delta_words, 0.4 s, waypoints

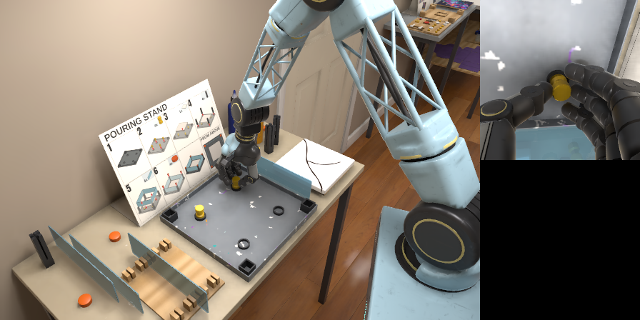R -11 847 975, -13 98 11, -79 -17 59, 20, tips 0 -21 176, 30 14 176, 0 23 179, -30 14 176. Base. Camera 897, 0 62 78, 100 0 0

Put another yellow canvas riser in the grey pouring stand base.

R up 1 open 7t500495500i500505500m500504500r500505500 B500500500
